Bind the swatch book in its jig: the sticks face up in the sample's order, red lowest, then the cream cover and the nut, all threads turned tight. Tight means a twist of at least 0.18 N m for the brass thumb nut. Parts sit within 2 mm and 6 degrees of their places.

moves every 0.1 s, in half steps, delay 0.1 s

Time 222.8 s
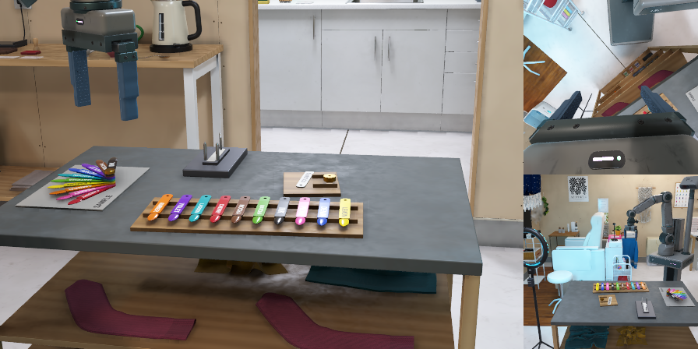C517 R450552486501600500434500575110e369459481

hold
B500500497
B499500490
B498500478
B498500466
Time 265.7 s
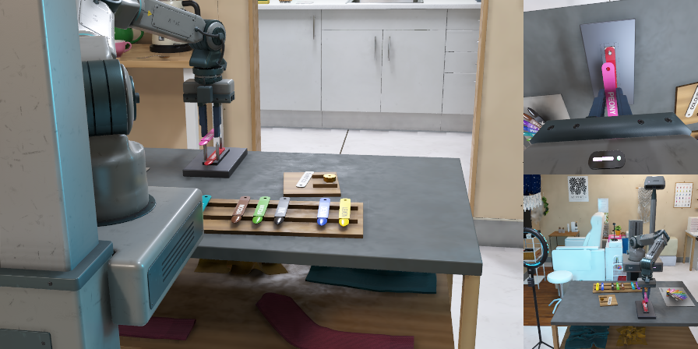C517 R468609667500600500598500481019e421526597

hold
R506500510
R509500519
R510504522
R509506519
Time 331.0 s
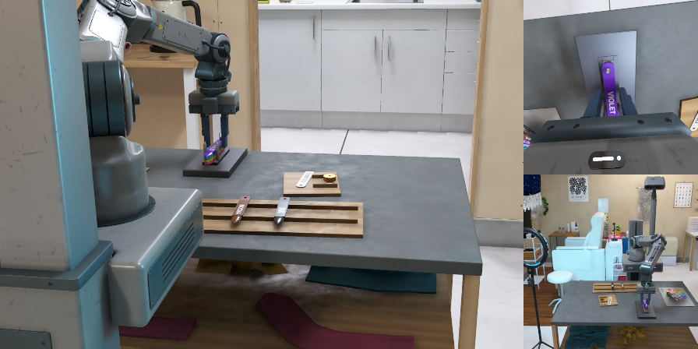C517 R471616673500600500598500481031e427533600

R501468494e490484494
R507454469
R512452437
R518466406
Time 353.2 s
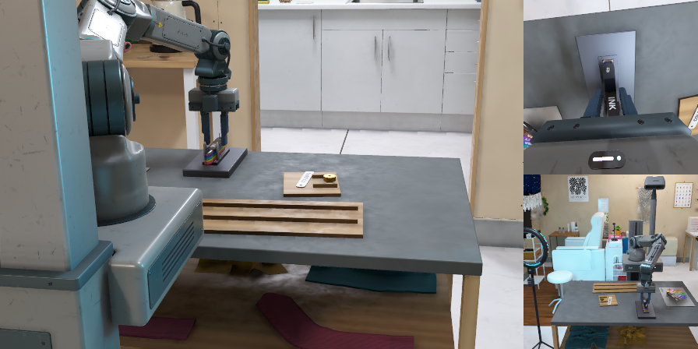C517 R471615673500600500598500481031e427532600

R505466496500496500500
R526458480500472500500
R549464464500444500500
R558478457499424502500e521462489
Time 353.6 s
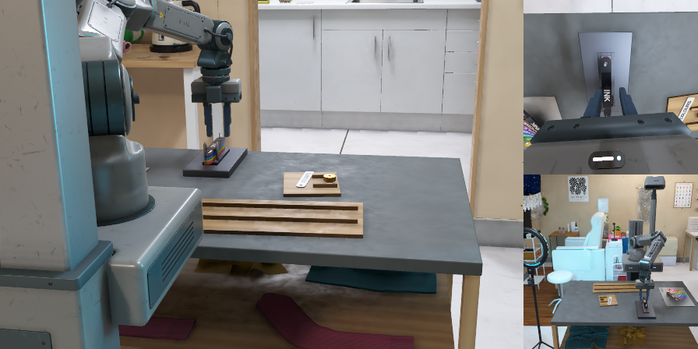C517 R474608670500600500600500494031e428528599

R554492460499412502500e524470491
R547500463500406500500e527472493
R550500462500406500500
R548500461498406499500
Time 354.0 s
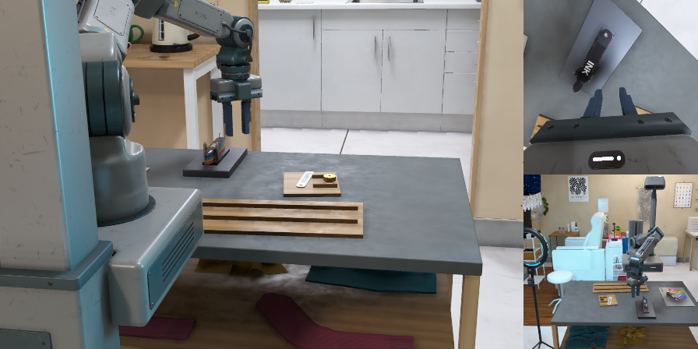C517 R485606662500600500583500555031e433520597

R549500464498406499500
R547504463499406502500
R547506463499406502500
R549508464499404502500e541482489
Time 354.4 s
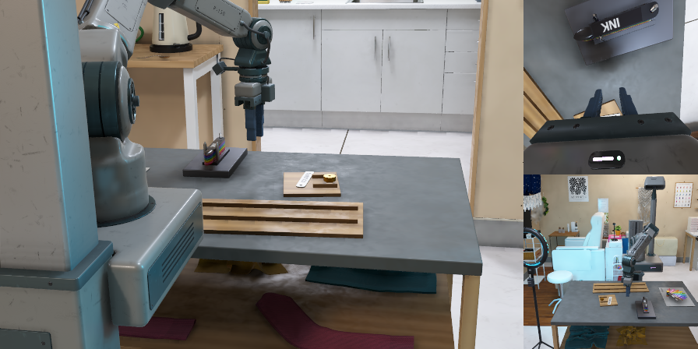C517 R496607654500600500530500596031e441514595

R548510466500404500500
R547514463500406500500
R547514463500406500500
R546518465499406502500
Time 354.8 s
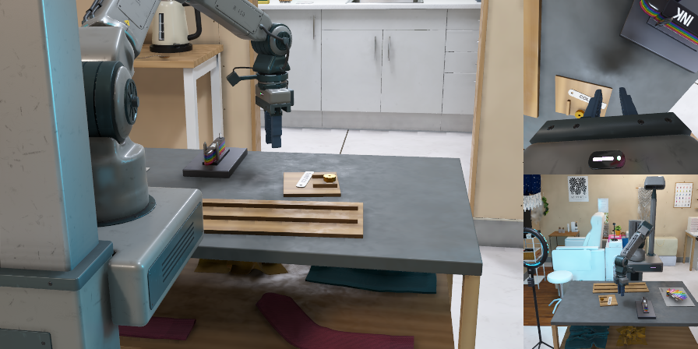C517 R506609646500600500462500592031e450509592

R545520466500406500500
R549524464500408500500
R548526461500412500500
R544522465500436500500
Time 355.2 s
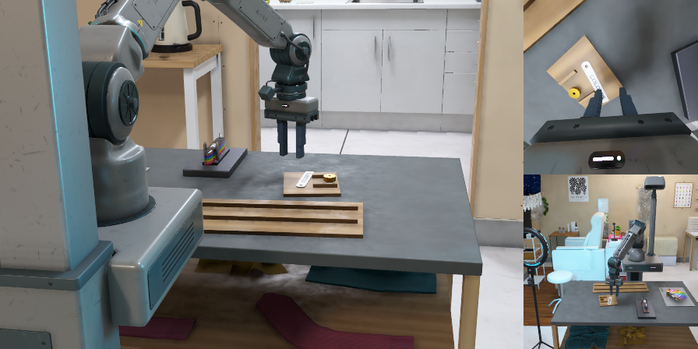C517 R516614639500600500412500548031e462507588

R533516475500464500500
R517510487
R508504495
R501500498498500499500
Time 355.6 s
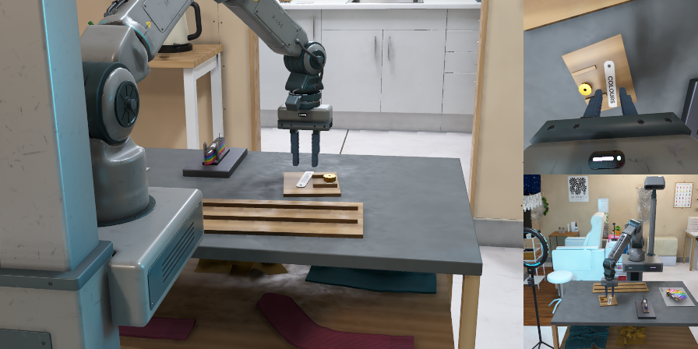C517 R522617635500600500403500526031e470507585

hold
R499500502500500500500
hold
hold
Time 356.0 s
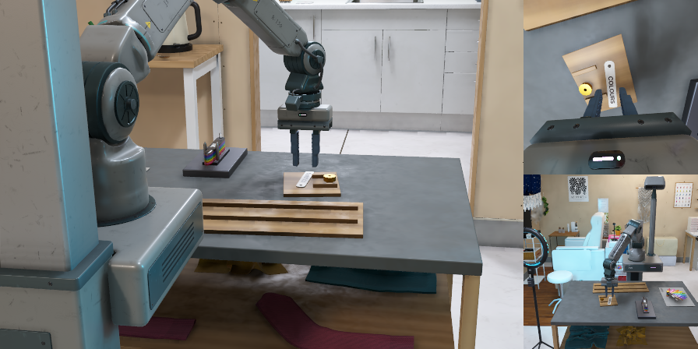C517 R522617635500600500403500525031e470507586

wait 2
R499512502e496510507
R498526503e498518511
R498536503e503522511
R499536502e506522510
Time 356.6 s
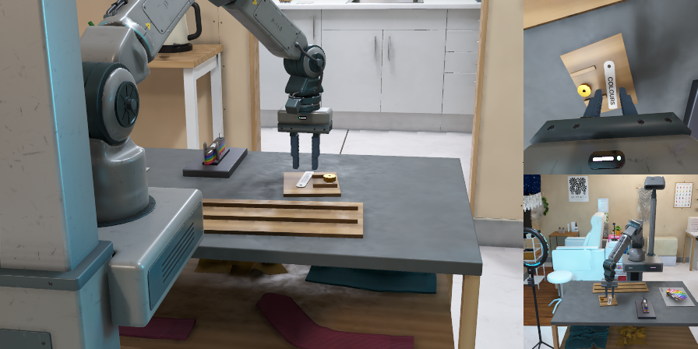C517 R522620635500600500403500525031e470509587

R500528500
R500518500
hold
hold
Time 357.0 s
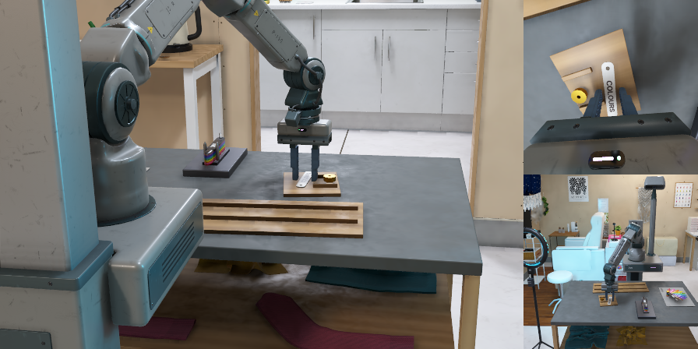C517 R522625635500600500403500526031e471513588

R501504498500502500481
hold
hold
hold
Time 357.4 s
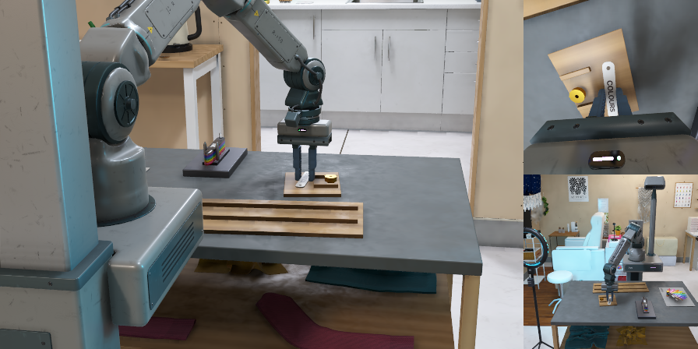C517 R522625635500600500403500526019e471513588

R501502498498500499491
hold
hold
R501486498
R497466501500504500500
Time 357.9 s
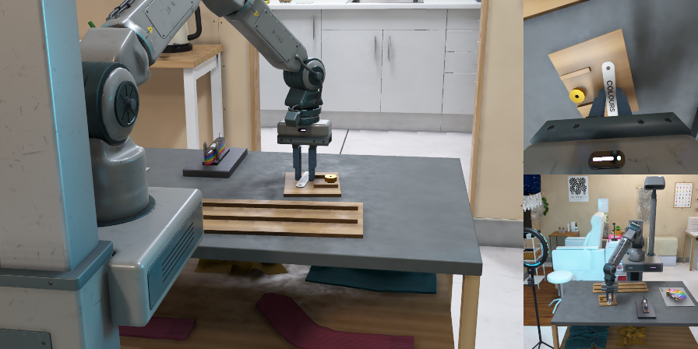C517 R522625635500600500403500526019e471513588

R478444513500522500500
R460436525500546500500
R448448532500570500500
R448468532500586500500
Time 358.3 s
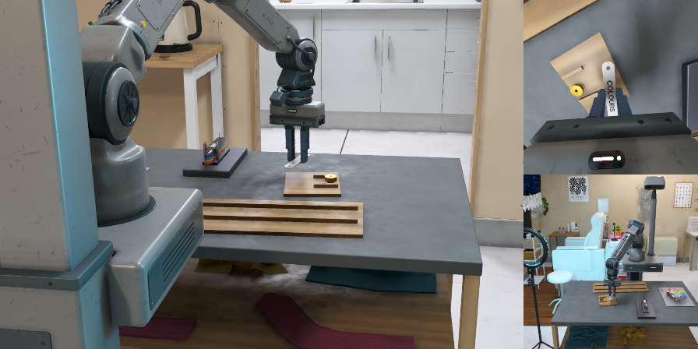C517 R517614639500600500412500548019e465508587

R452480530500594500500
R452484530500596500500
R449484531500594500500e440516518
R449486531500594500500
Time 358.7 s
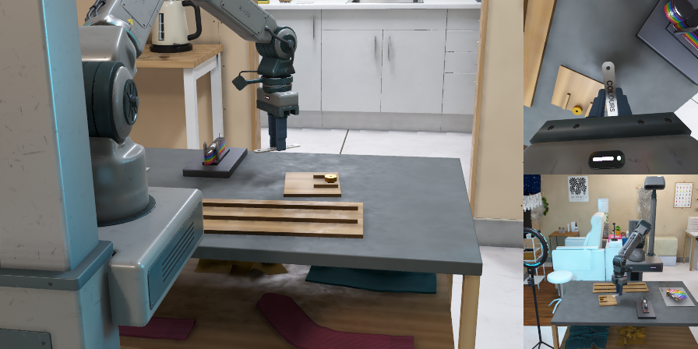C517 R506610645500600500462500592019e453508590

R449490531501596498500
R451490532501596498500
R449494531500594500500
R448496532500594500500
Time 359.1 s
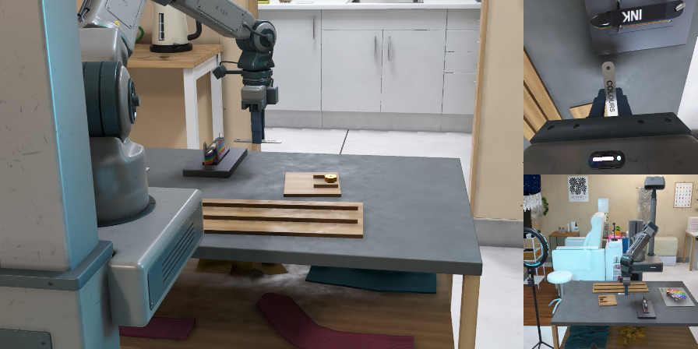C517 R495607652500600500530500595019e441511593

R449498531500596500500
R448498532501596498500
R449502531501596498500e453532509
R448504532501594498500e455534509
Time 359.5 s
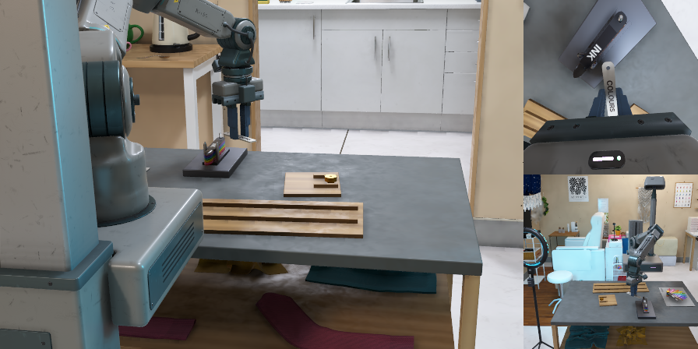C517 R484607658500600500584500554019e432516595

R446504533500594500500e461534507
R445502535502590501500
R449504531502566501500
R460504525500536500500
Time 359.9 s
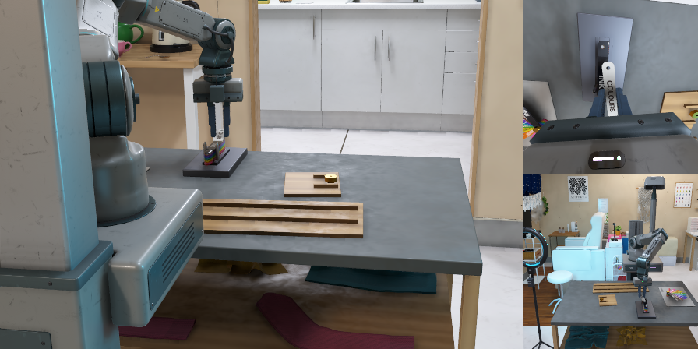C517 R472608665500600500600500491019e424523597

R478502513500516500500
hold
hold
hold
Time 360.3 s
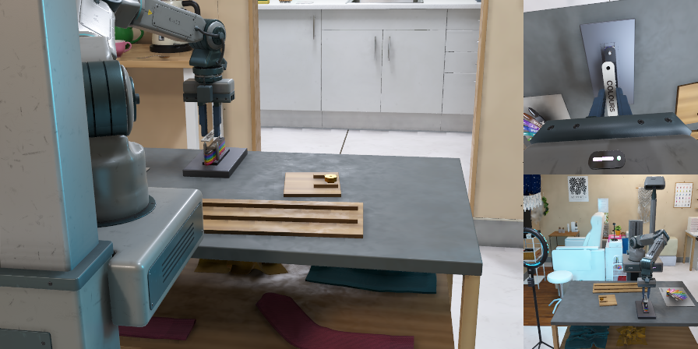C517 R468608667500600500598500480019e421525597

hold
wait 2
R504500509
R508500518
R510504522
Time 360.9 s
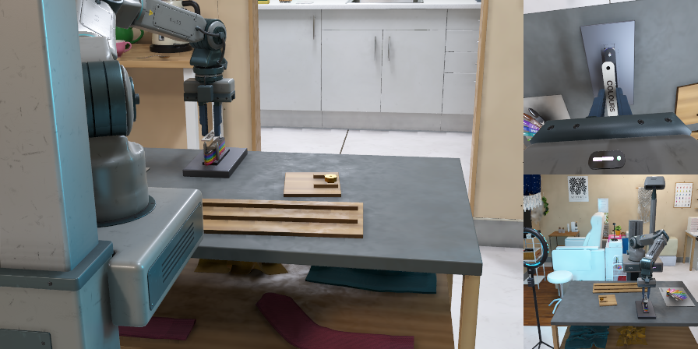C517 R469608669500600500598500481019e422526598

R509506519
R506506513
R503506506
R501506503
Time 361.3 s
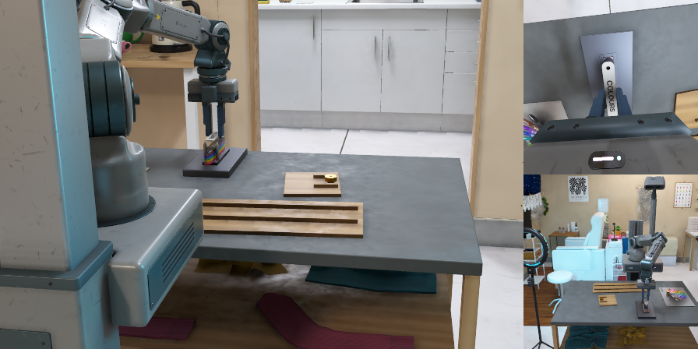C517 R470609672500600500598500481019e426529599

hold
R500502500
hold
hold
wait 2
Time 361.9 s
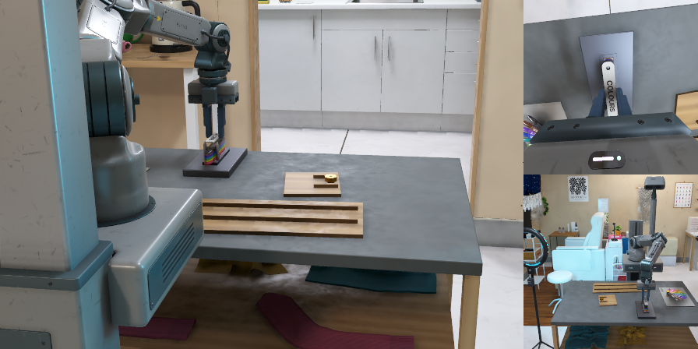C517 R470610672500600500598501481019e426530599

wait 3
R500502500
R500504500
R500506500
R500506500
R500510500
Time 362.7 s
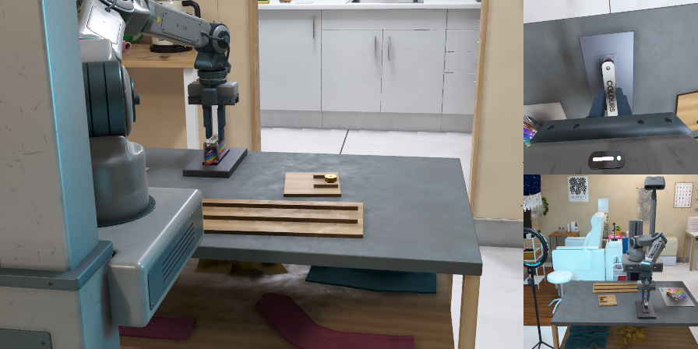C517 R470611672500600500598500481019e426530600

R500512500
R501512498
R501510498
hold
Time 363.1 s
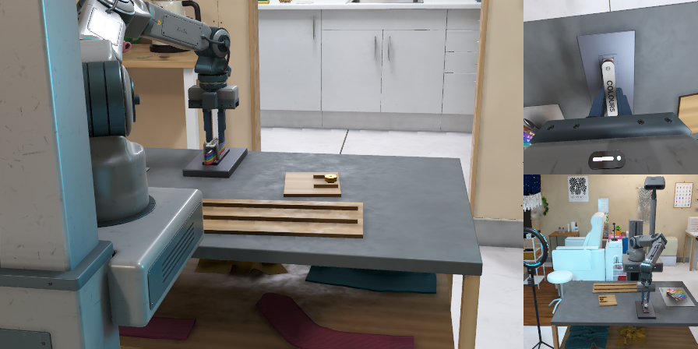C517 R470613672500600500598501481019e427531600

hold
R500502500498500499512
hold
hold
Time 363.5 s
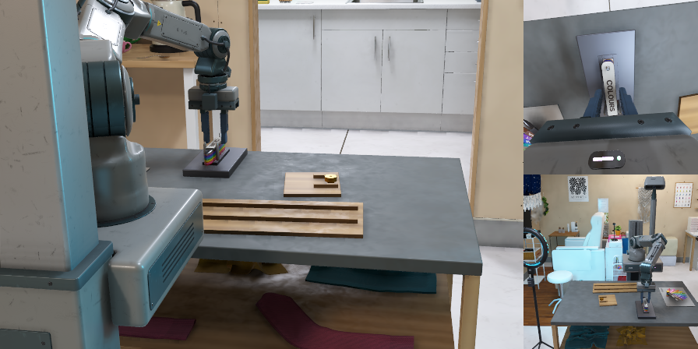C517 R470614672500600500598500481031e426531600

hold
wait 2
R500484500
R505468496500498500500
R534462478500492500500
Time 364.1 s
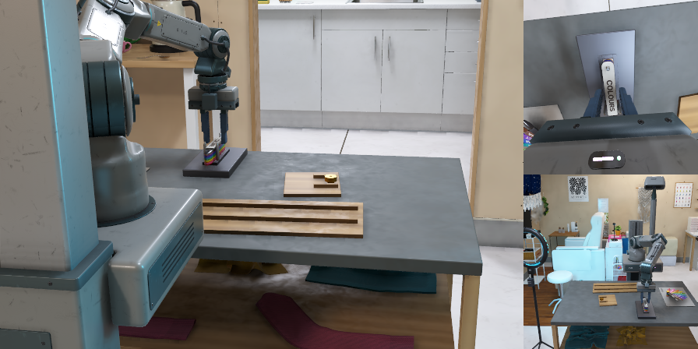C517 R471613672500600500598500481031e426531600

R565468457500484500507e516466493
R590480442500474500500e527466493
R601492434499464502500e541472494
R605500432499460502500
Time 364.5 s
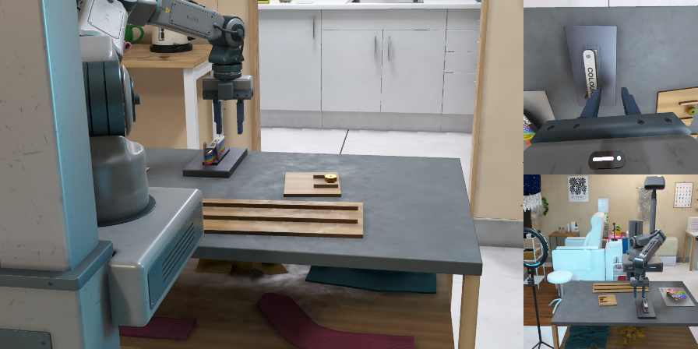C517 R482606665500600500600500492038e430524598

R605502432500460500500
R602508433500462500500
R602514433500462500500
R601524434500460500500
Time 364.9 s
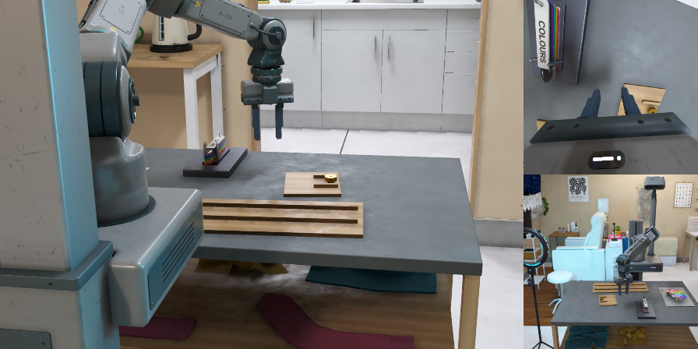C517 R504607651500600500598500521038e442519597

R600528436498460499500e569506494
R594532439498466499500e568516496
R584532445500472500500e564516494
R562526458500482500500
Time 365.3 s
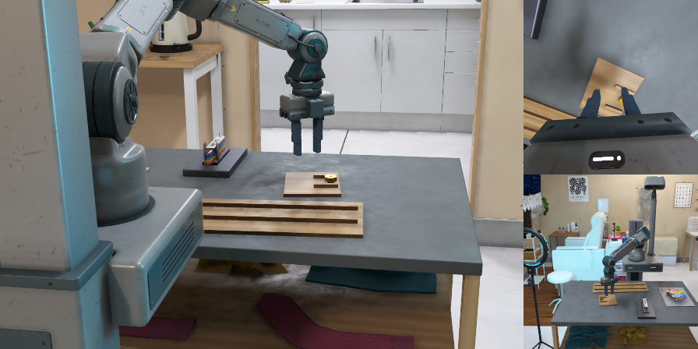C517 R526613637500600500588500547038e457520596

R539516474500492500500
R518508490
R506502497
hold
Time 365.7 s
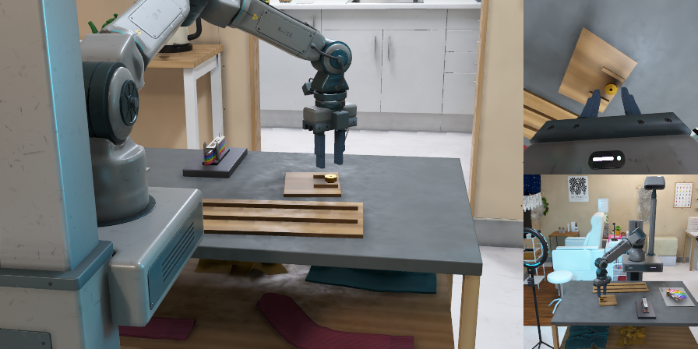C517 R535617631499600500584500554038e464522594

hold
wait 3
R498498499
hold
hold
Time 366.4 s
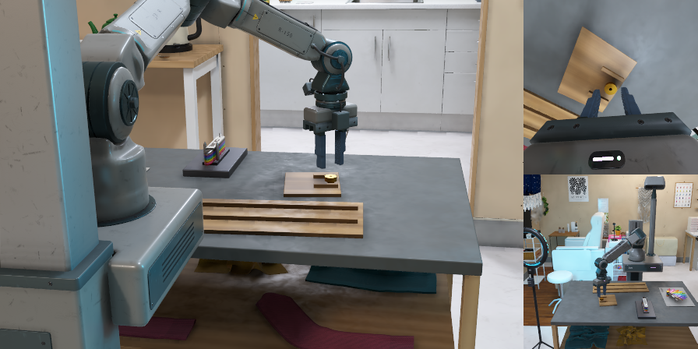C517 R535617631500600500584500554038e464522594

hold
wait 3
R502514497500498500500
R503526495
R503534495
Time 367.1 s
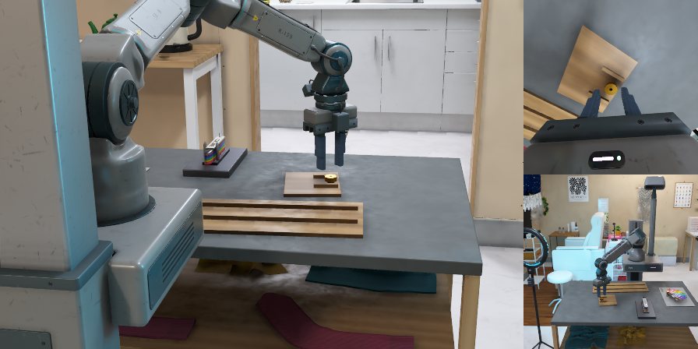C517 R535618631500600500584500554038e464522594

R502534497
R501528498
R500518500
hold
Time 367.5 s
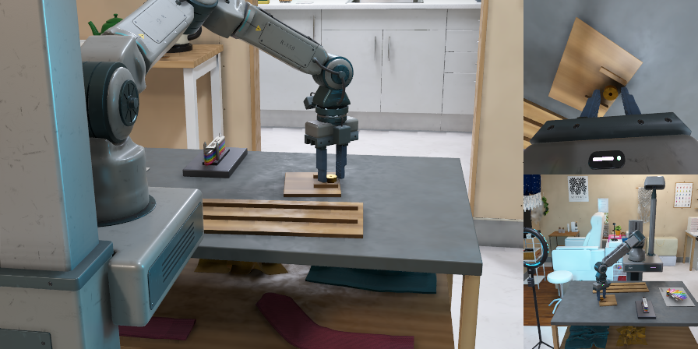C517 R536625630500600500584500554038e466525595

hold
R500500500500500500477
hold
hold
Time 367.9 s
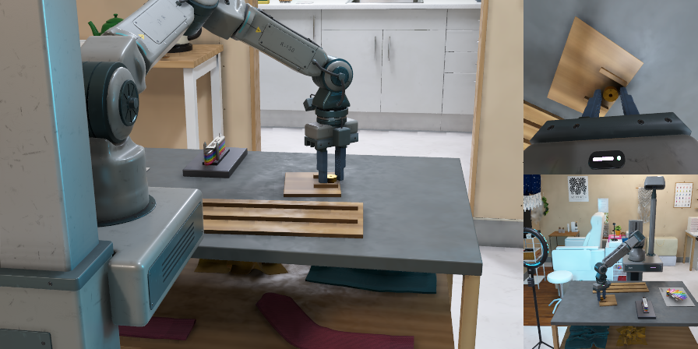C517 R536625630500600500584500555024e466526595

hold
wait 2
R500482500
R496460502500496500500
R483440513500478500500
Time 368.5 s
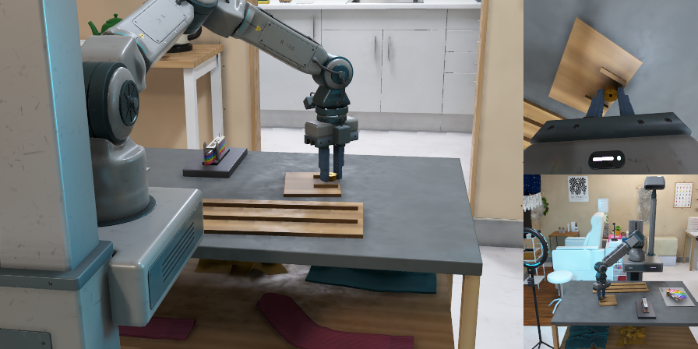C517 R536623630500600500584500555024e466525595

R471432525500454500500
R463450531500428500500e476466493
R462472533500412500500e481478496
R463488531499406502500
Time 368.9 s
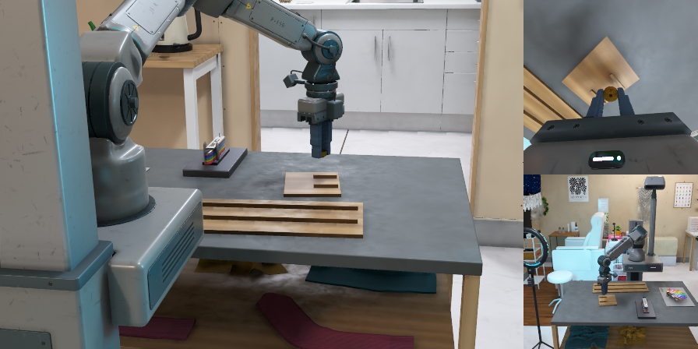C517 R530611635500600500556500583024e462517593

R467490529499406502500
R468492527500404500500
R467492529500404500500
R467492529500404500500
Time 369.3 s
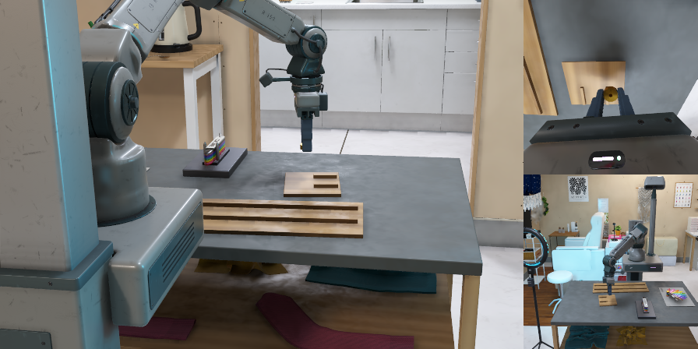C517 R522609642500600500489500599024e460513592

R468492527499404502500e499490495
R468492527499404502500e498492496
R467492529500406500500e499492497
R467492529502406501500e502492497
